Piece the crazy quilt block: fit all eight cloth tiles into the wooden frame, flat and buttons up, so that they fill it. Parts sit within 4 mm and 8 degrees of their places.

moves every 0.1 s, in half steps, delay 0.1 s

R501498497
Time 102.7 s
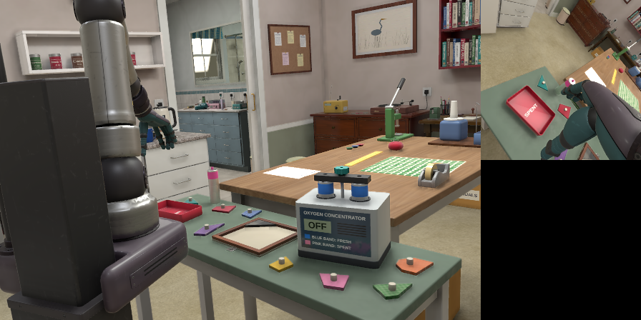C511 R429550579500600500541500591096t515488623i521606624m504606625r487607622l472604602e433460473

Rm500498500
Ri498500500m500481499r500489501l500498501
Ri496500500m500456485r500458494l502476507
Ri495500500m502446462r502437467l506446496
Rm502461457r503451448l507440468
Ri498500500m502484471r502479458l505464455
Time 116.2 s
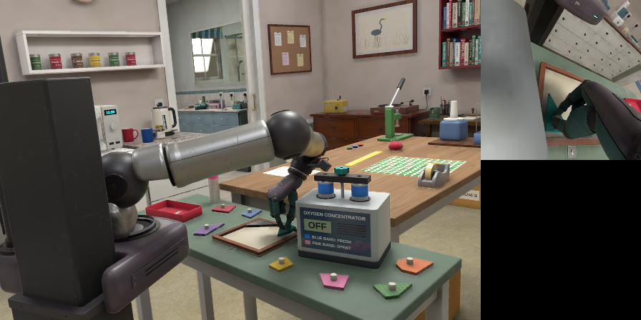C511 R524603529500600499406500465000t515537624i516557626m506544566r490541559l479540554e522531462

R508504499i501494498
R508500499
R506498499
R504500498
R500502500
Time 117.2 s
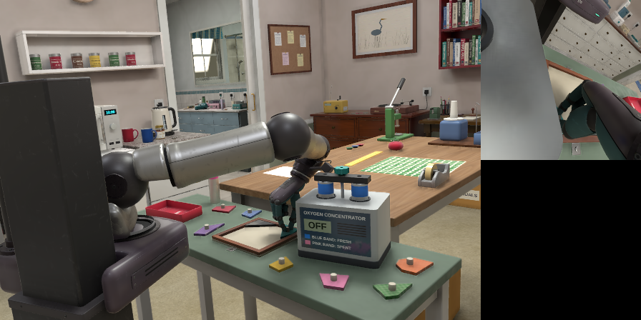C511 R526605529500600499406500465000t515537624i516556625m506544566r490541559l479540554e522532463

hold
R499496498t500504499i500496499
Rt500501500i500499500
Rt500499500i500501500
Rt500497500i500503500
Rt500495500i499505500
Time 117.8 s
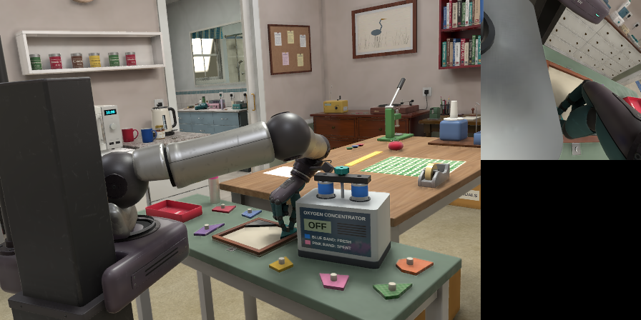C511 R526605529500600499406500465000t515536625i516557626m506544566r490541559l479540554e522532463

Rt500491500i499509500m500499503r500500502l500500502
R497494499t500494500i499507500m500499505r500499505l500499504
R496488502m500500505l500499504
R495470504i500501500m500500504r500499503
R492454512500502500500r500500502l500500502
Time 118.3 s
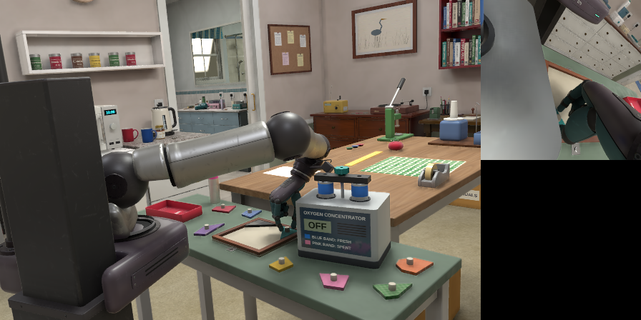C511 R526604529500600499406500465012t515528625i515566626m506543571r490541564l479539558e522531463

R478450540500510500500m500500502e494484520
R463458571500518500500e493496538
R451474598500526500500
R442488613500530500500
R440498618500532500500
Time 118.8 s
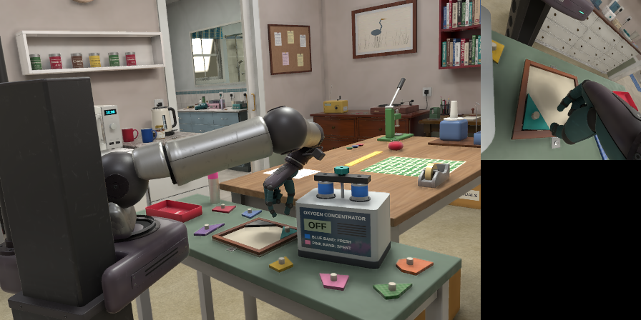C511 R521596539500600499404500472012t515528625i515566626m507543574r490541566l478539559e521529468

R439500620502532499500
R439502620502532499500
R439500620502530499500
R441502615500530500500
R446504607500528500500e467518575
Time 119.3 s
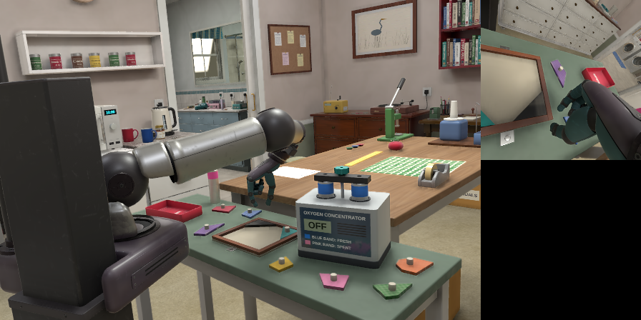C511 R509596564500600499400500495012t515527625i515566626m507543574r490541566l478539559e516531485

R455510587502524499500e473520564
R467514565502518499500e479520546
R479512537e487516530
hold
hold
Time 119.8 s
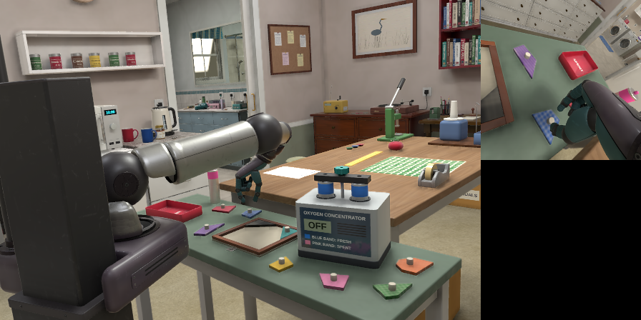C511 R501598581500600499401500510012t515527625i515566626m507543574r490541566l478539559e511534498

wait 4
R501500497
hold
hold
R499516498
R499530498
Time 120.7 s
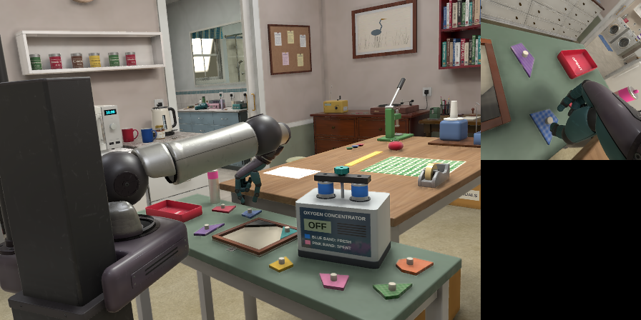C511 R500599582500600499401500511012t515527625i515566626m507543574r490541566l478539559e511535498

R497540499
R497536499
R497526499
R499516498
R499508498
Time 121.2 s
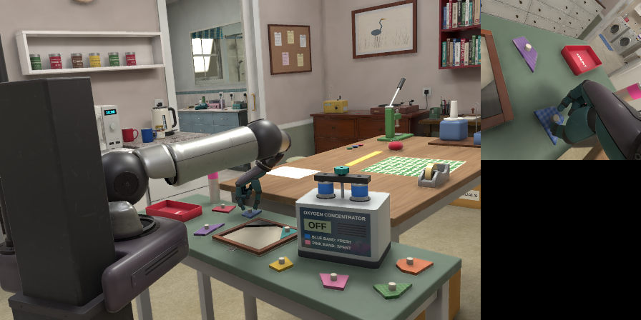C511 R500605583500600499401500511012t515527625i515566626m507543574r490541566l478539559e511538499

hold
hold
hold
R497500499t500506500i500494500
R497502499
Rt500506500i500493500
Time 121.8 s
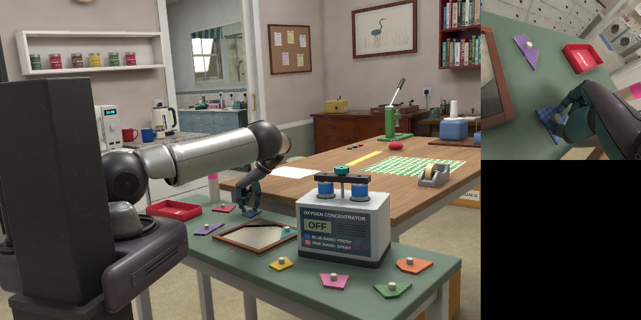C511 R500607583500600499401500511010t515529625i515565626m507543574r490541566l478539559e511539499

Rt500505500i501493500m500500501
Rt500505500i501493500
R499498498t500504498i501495498m500501500
R499496498t501507497i501493497m500500497r500500497l501500498
R499488498i501494497
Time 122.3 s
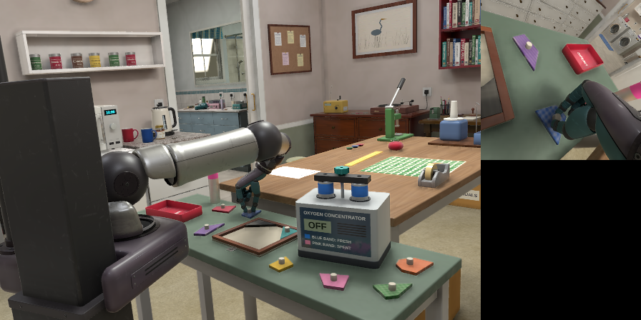C511 R500607583500600499401500511002t515533625i516558626m507544574r490541565l478539559e511539499

R498466495500502500500m500500497r500500497l501500497
R498446490500506500500t501506499m500500497r500500497
R498436475500520500500m500500497l500500498
R498440461500532500500
R495456448500544500500t501506498m500500497r499501498l500501498e536456403
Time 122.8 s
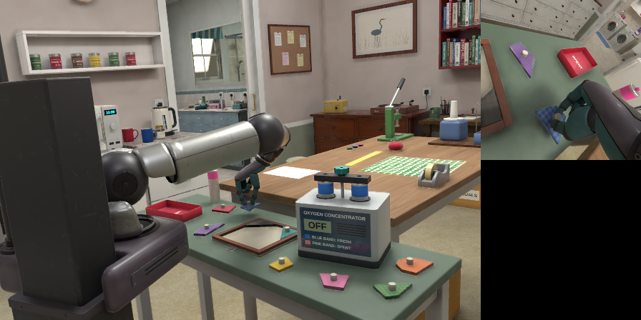C511 R500599581500600499401501517002t515534625i516558626m507544569r491540561l479539555e512534496

R494472441500548500500
R493488440500550500500
R494494441501550502500
R493498440501550502500
R493500440500550500500
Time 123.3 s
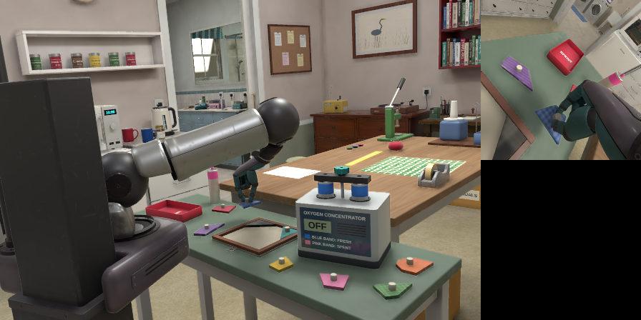C511 R499594569500600499413500550002t515534624i516558626m507544567r490541559l479541554e518525475

R493498440500550500500
R494498441500550500500
R494498441500550500500
R493500440500550500500
R493500440500550500500
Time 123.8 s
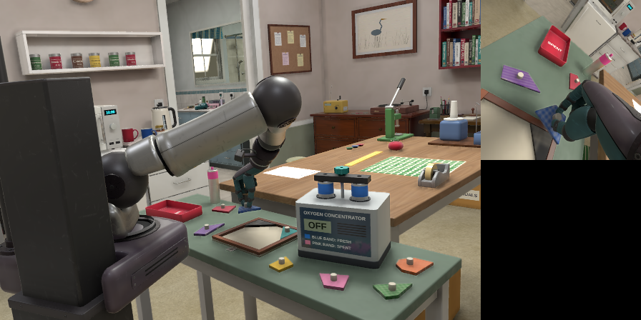C511 R498594557500600499437501577002t515534624i516558626m507544567r490541559l479541554e517513457

R493500440500550500500
R493498440500550500500
R493498440500550500500
R493498440500550500500
R494500441500550500500
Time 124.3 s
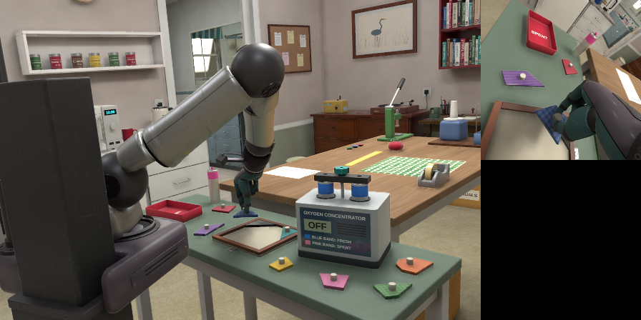C511 R497594544500600499469501595002t515534624i516558626m507544567r490541559l479541554e509498445

R494500441500550500500
R494498441500550500500
R493500440500550500500
R493502440500550500500
R492506442499550498500
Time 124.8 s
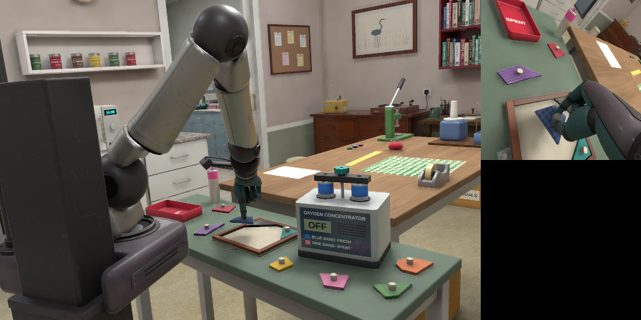C511 R496594532499600500505500600002t515534624i516558626m507544567r490541559l479541554e494480444

R495512448499546498500
R496520456499538498500
R498528466500528500500
R499522478500516500500
R500514489500508500500
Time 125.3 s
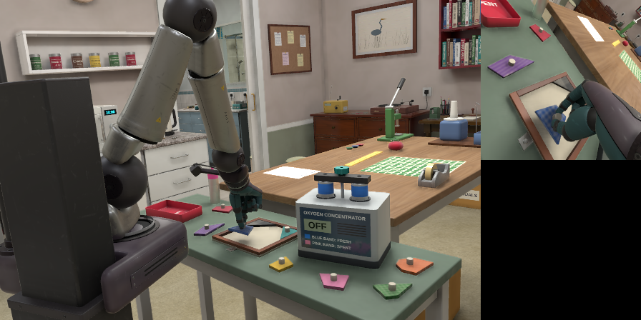C511 R495598523499600500531500595002t515534624i516558626m507544567r490541559l479541554e480470453

hold
hold
hold
hold
R502510499500504500500
R502520499500506500500
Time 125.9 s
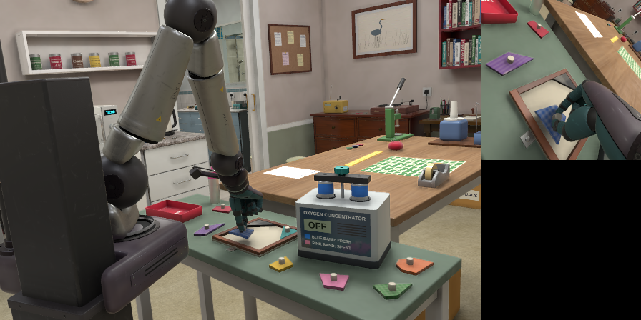C511 R495599522499600500535500594002t515534624i516558626m507544567r490541559l479541554e480470455

R502524499500506500500
R501520497
R501516497
R499512498
R497508497
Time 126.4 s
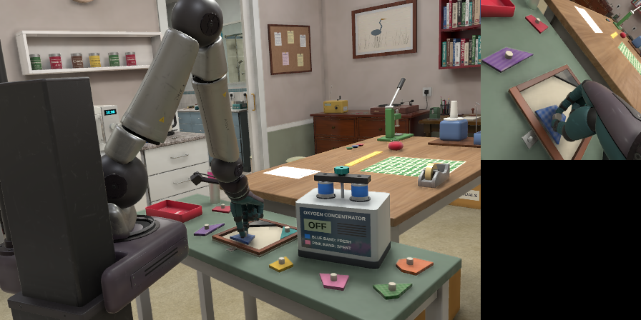C511 R496603522499600500538501593002t515534624i516558626m507544567r490541559l479541554e483472459

R494502496
R493500494
R496500495
R498502496
R498506496
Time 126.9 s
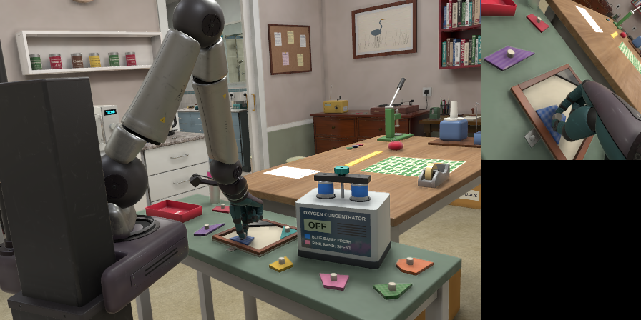C511 R495605522499600500538500593002t515534624i516558626m507544567r490541559l479541554e483472460

hold
hold
hold
hold
Re492496512
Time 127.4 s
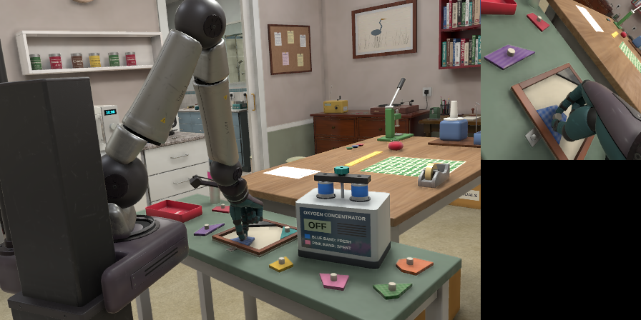C511 R495605521499600500538500593002t515534624i516559626m507544567r490541559l479541554e484473460

Re484492524
Re478490534
Re474490535
Re471490539
Rt501503499i501497499
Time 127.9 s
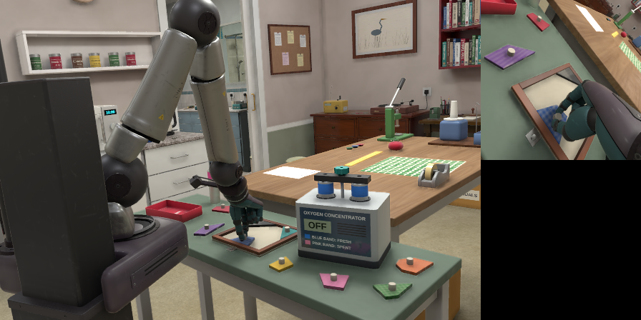C511 R495605521499600500538500593002t515534624i516559626m507544567r490541559l479541554e481471465

Rt500501500i500499500
R499496498t500498500i500502500
Rt500496500i499504500
Rt500493500i499507500m500500502r500500501l500500501
R499494498t500496500m500501503r500499504l500500502
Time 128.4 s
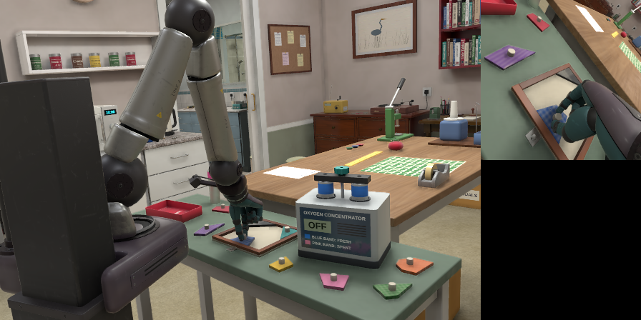C511 R495605521499600500538500593006t515531624i515562626m507544567r490541559l479541554e478470468

R501482497t500498500i500503499m500501504r500499505l500500503
R501462493r500500504
R504448474m499500502r500500502l500500502e455470441
R508446444m499500502r500500502e447468423
R513454416e445472415
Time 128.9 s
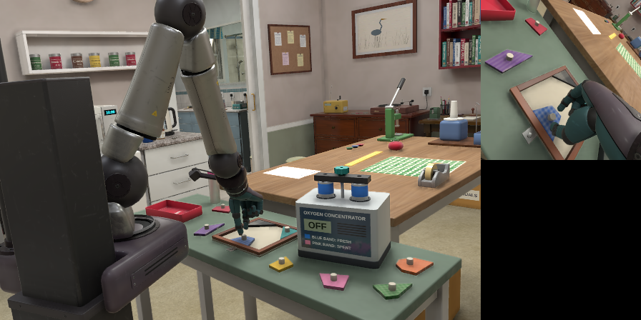C511 R495599519499600500538500593012t515528624i515566625m506544571r490540565l478540558e474467463

R519468393500502500500m500500502l500499501e449480413
R522478381e453486427
R532492374500500500500m500499501e466492443
R544502376m500499501l501500501e488500457
R565512395498500501500e521512463
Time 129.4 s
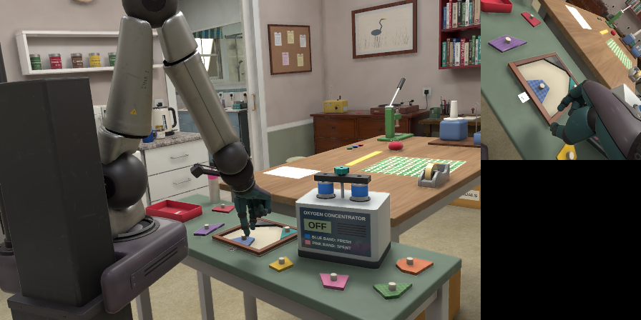C511 R501593497500600501538499592012t515528624i515567625m506544574r490540566l478539559e464463447

R580518419498504501500
R578524444498506501500
R563528464
R538522481
R518512492
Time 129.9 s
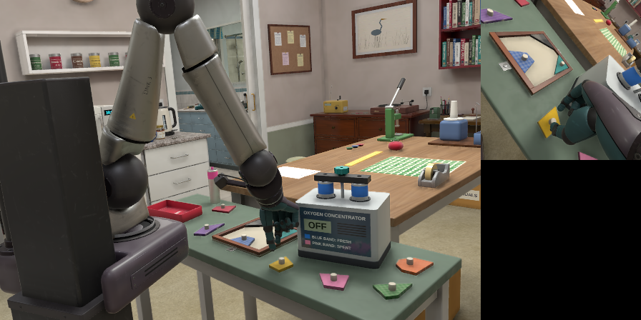C511 R515598483499600500541500591012t515528624i515567625m506543574r490540566l479540559e471467440

hold
hold
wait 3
R499500503
hold
hold
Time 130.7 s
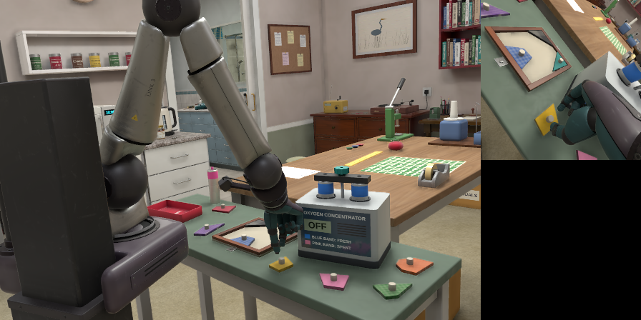C511 R517599482499600500541500591012t515528624i515567625m506543574r490540566l479540559e474468439

hold
R501516502
R501532502
R501540502
R501536502
R500526500
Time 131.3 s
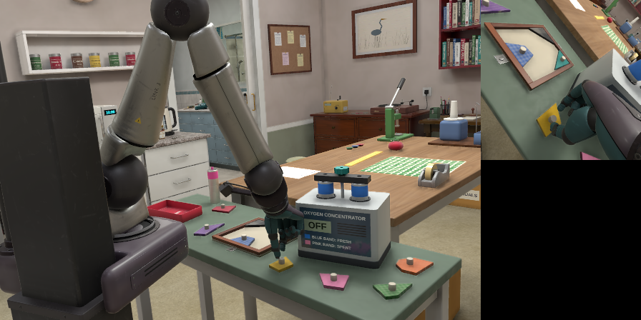C511 R517603483499600500541501591012t515528624i515567625m506543574r490540566l479540559e479471437

R500518500
hold
hold
hold
hold
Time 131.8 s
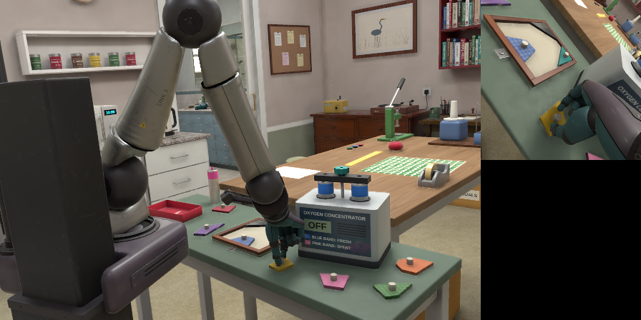C511 R517607483499600500541500591012t515528624i515567625m506543574r490540566l479540559e483474434

R497500499t500504500i500497500
R497502499
Rt500504500i500497500
Rt500504500i500497500
Rt500504500i500497500
R500498500500502500500t500504500i500497500
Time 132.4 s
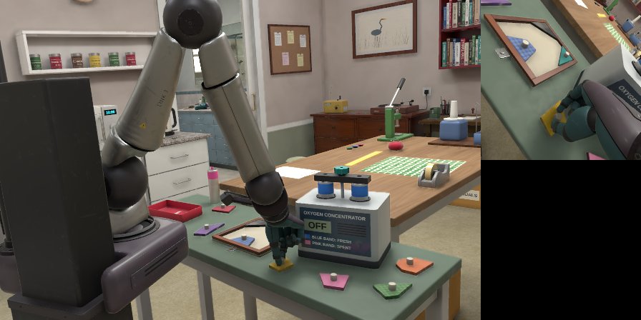C511 R517607483499600500541500591004t515534624i516563625m506543574r490540566l479540559e483474434

R500496500t500504500i500496500
R500488500t500500499i499500500
R498470501t500504499i500496499m500500499r500500499l500500499
R498446501m500500497r500500497l500500497e446460530
R496418502500504500500t500505499i501495499e410444548
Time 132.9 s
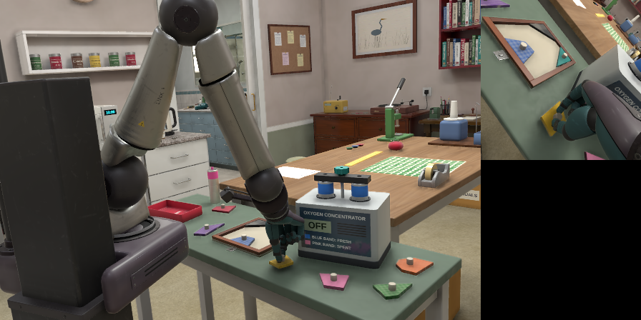C511 R517604483499600500542500591001t515536624i515561625m506543573r490540565l479540559e481473435

R494398501500508500500m500500497r500500497l500500498
R486398502500520500500t501506499i501495499m500500497r500500497l500501498
R477412503500532500500m500500497l500501498
R474444509500542500500t501506498i501494498m500500497r500501498l501500498
R473472518500546500500
